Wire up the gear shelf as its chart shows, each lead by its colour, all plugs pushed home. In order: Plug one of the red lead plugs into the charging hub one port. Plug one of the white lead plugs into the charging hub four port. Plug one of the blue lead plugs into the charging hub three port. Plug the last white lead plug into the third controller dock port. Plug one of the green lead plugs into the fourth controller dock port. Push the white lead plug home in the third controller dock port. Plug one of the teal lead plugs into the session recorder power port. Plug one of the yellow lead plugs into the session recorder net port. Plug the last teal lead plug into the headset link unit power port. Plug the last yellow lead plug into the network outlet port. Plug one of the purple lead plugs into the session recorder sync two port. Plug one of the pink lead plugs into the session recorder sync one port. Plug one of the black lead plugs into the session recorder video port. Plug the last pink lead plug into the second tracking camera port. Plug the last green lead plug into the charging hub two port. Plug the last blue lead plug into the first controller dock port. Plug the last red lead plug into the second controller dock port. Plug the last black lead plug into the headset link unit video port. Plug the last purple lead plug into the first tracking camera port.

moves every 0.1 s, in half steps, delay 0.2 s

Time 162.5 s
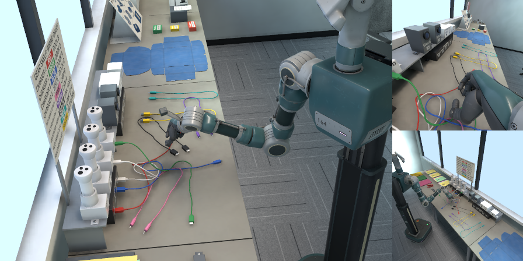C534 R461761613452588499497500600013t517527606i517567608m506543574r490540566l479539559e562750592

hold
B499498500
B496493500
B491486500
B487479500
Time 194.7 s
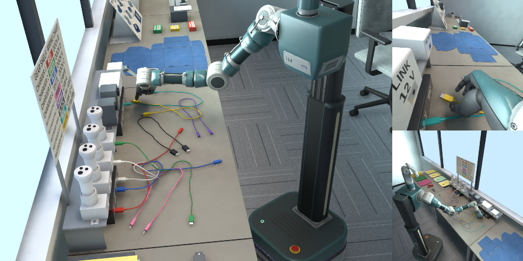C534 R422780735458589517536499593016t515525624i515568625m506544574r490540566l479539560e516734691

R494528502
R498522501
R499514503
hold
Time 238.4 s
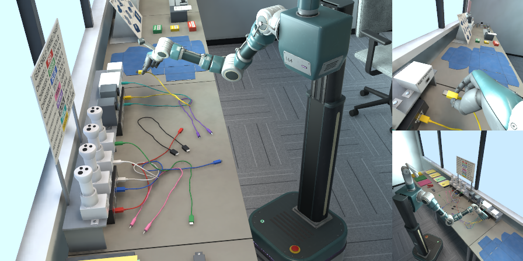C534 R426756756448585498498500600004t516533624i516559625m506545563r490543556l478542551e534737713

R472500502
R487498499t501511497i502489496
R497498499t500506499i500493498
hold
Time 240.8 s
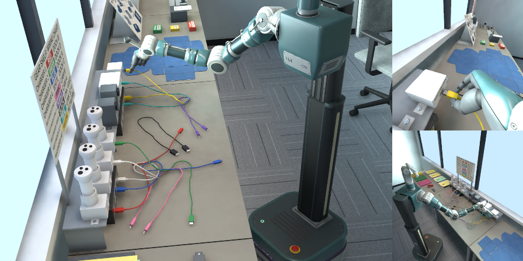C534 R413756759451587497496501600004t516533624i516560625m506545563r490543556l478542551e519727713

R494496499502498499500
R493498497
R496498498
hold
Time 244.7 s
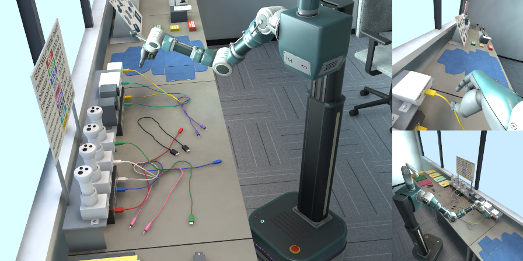C534 R428748760457590500500500600014t514526624i515568625m507544568r490541561l479540555e524730715

R523498502500494500500l500499503
hold
Rr500500501
Rl500501501
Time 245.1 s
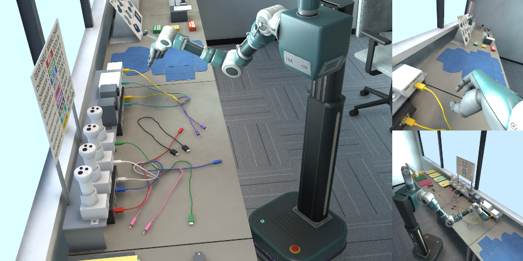C534 R436749760457590497493500600014t515526624i515567625m507543574r490540565l479539558e535734718

hold
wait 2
R501500497
hold
hold
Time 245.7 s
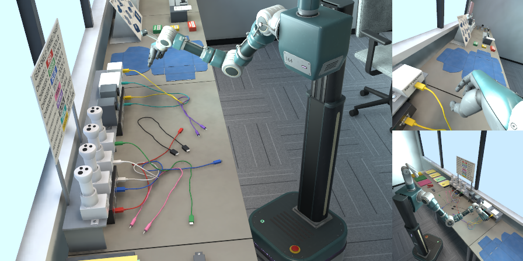C534 R436749760457590497493500600014t515526624i515567625m507543574r490540566l478539559e535734718

hold
Rt500499501i499502501
Rt500491502i499511502
Rt500477502i499525501
Rt500468499i500532498
Rt500470497i501527497
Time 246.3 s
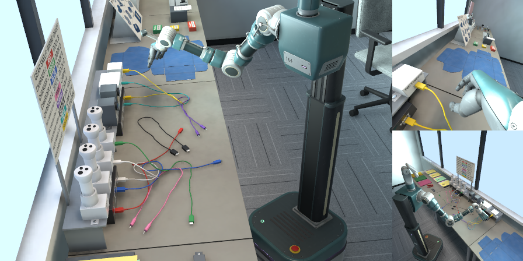C534 R435749760457590497493500600022t515522626i515574627m507544574r490540566l478539559e535735718

hold
hold
hold
hold
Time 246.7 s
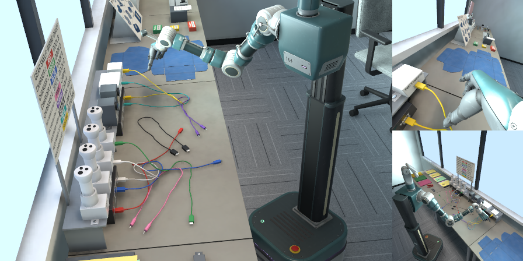C534 R435749760457590497493500600070t515489623i515604624m507544574r490540566l478539559e535735718

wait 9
R516504487500484500500t500509501i499496501
R531512474500470500500t500515501i499490501
R543516467498460501500t500515499i500488501
R545516463499454503500t500512494i500491499
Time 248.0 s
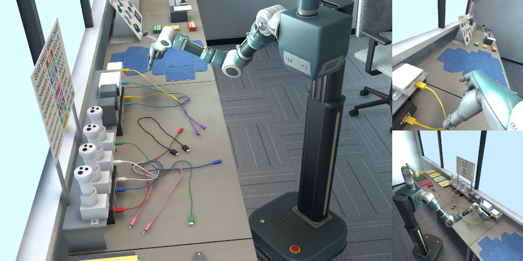C534 R436750759458590495489500599069t515489623i515603625m507544574r490540566l478539559e537735718

R547516462501452502500t500512487i500491491e575508519
R545516463500454500500t501511485i500489485e572500522
R544516461498454501500t501510488i501489484e565496522
R544518461498452501500t502511494i502490490
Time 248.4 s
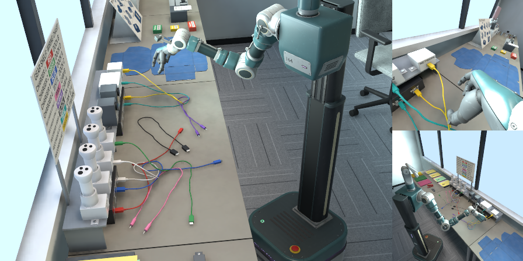C534 R445753751461590482458500591042t515509618i515588624m507544574r490540566l478539560e552739721

R544518461498452501500i502490496
R542516462498454501500i501491499
R537514466500458500500t500501500
R532512469500462500500i500496500
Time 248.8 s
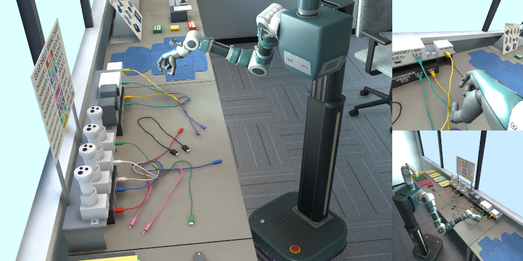C534 R455757743469590469429500571022t517522607i517574608m507544574r490540566l478539560e566738725

R525512473498468501500
R522510478498476501500t500503500
R513504487500488500500t500501499
Rt500505498i501495498m500500499r500500499l501500499
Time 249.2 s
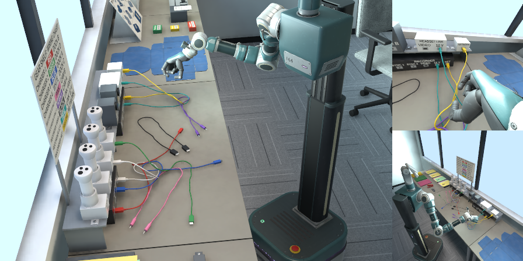C534 R462760736479590461412500548017t517523607i517567608m507544574r490540566l478539560e574735729

Rt500502500i500500499m500500501r500501500l501500500
Rt500503499i500497499m499500500
Rt500500501i499502501m500500501r500500501
hold
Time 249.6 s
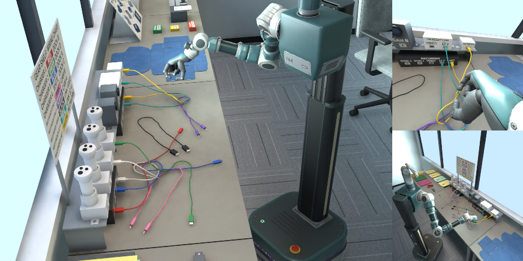C534 R464761734481590460410500543012t517527606i518564607m507543573r490540566l479539559e576734729

hold
R499500498i500501500
R499500498500498500500
hold
R501500497500500500500
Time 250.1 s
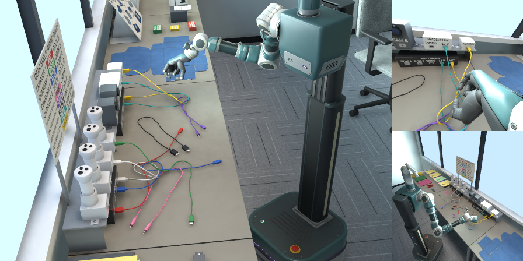C534 R464761734481590460410500543013t517527607i517566608m507543574r490540566l479539559e575734729

hold
B502504500
B508514500
B516528501
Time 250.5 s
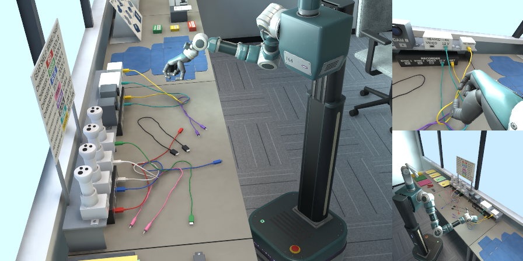C534 R464761734481590460410501543013t517527607i517566608m507543574r490540566l479539559e575734729

R502496492 B523540501
B526546501
B525544501
B519535501
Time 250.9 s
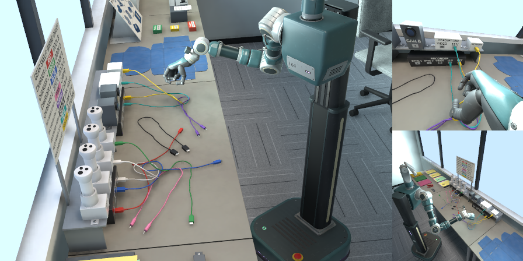C534 R465761719481590460410500543013t517527607i517566608m507543574r490540566l479539559e576734718

B511521500
hold
hold
hold
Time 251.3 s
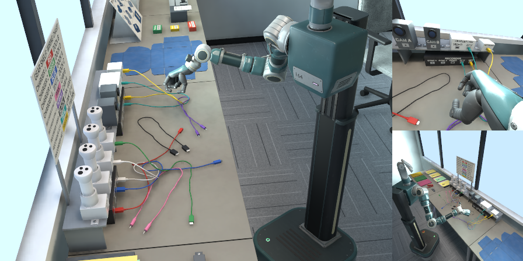C534 R466761703481590460410500543013t517527607i517566608m507543574r490540566l479539559e577734700

hold
hold
hold
hold
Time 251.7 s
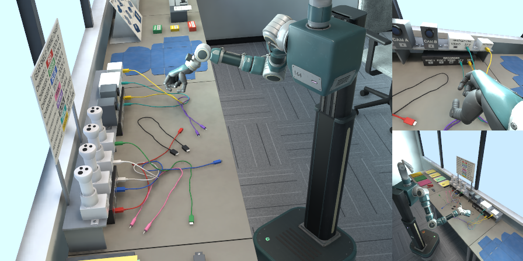C534 R466761706481589459410501543013t517527607i517566608m507543574r490540566l479539559e577734701

hold
hold
hold
R514506486500486500500
R529516471500470500500
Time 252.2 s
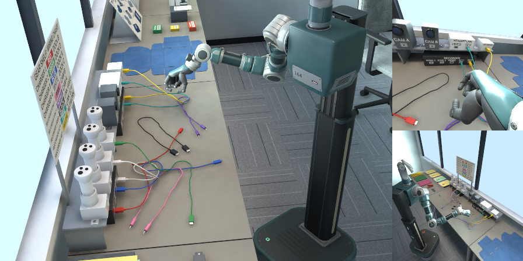C534 R466761705481590460410501543013t517527607i517566608m507543574r490540566l479539559e577734700

R540524463500458500500
R544526458499450498500
R547528454499448498500
R545528453498448501500
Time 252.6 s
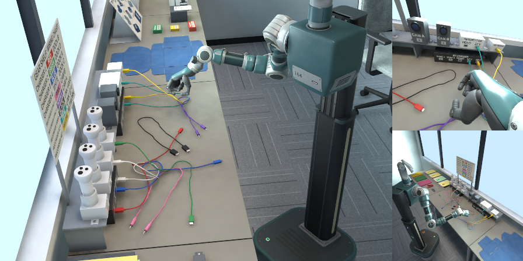C534 R471764700489590457403501525013t517527607i517566608m507543574r490540566l479539559e581732702

R545526453498448501500
R548524453500446500500
R547522454500446500500
R544524454499448498500
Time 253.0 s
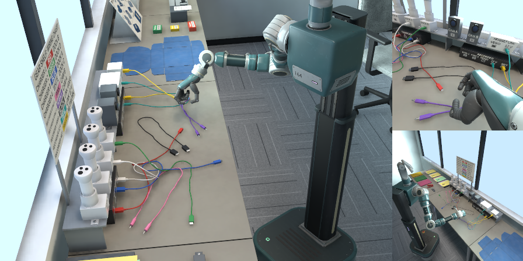C534 R482770690507589455401501487013t517527607i517566608m507543574r490540566l479539559e583730704

R538536460499456498500
R529546468500466500500
R517542479500480500500
R508534490500490500500
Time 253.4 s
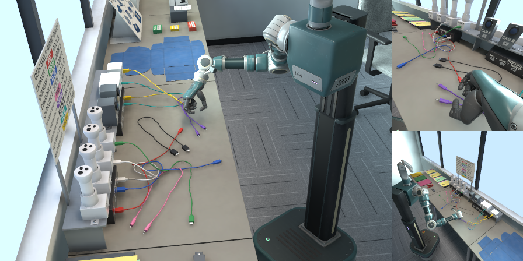C534 R492776682523589460413501451013t517527607i517566608m507543574r490540566l479539559e582729706

R503520498
R502510499
hold
hold
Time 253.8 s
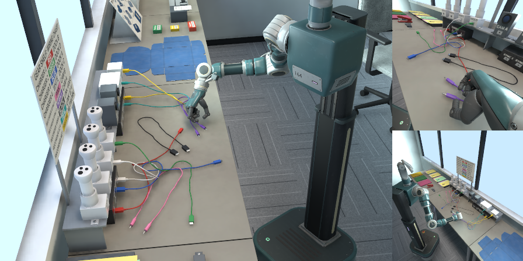C534 R495784679527589463418501443013t517527607i517566608m507543574r490540566l479539559e580730704

R499498498
hold
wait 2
R502506492500498500500
R504514485500496500500
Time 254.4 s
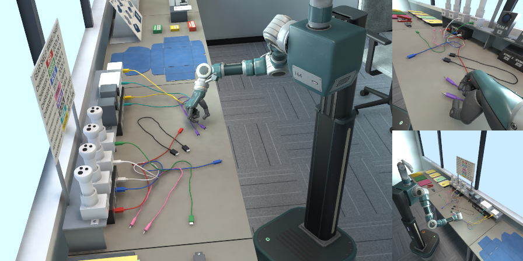C534 R495784679527589463418501443013t517527607i517566608m507543574r490540566l479539559e580730704

R506524487
R506528491
R504526492
R503518493
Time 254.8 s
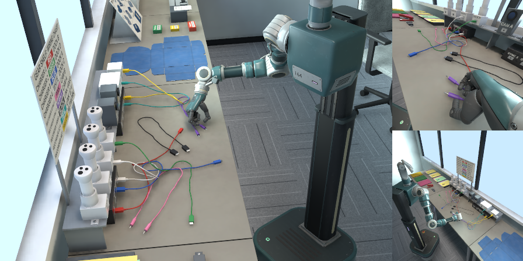C534 R495788677527589463419501441013t517527607i517566608m507543574r490540566l479539559e580731703

R502508496
hold
hold
hold
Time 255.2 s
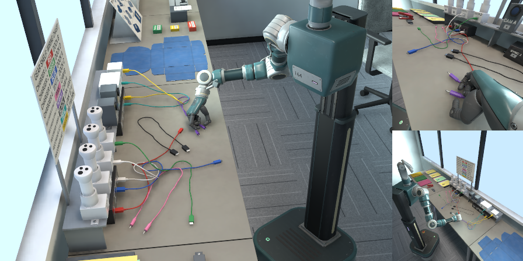C534 R496791676527589463419500442013t517527607i517566608m507543574r490540566l479539559e580733702

R501502497
R501504497
R501504497
hold
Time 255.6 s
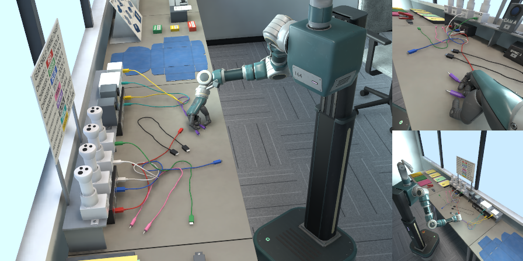C534 R496791676527589463419500442013t517527607i517566607m507543574r490540566l479539559e580733702

hold
Rt500505500i500495500
hold
hold
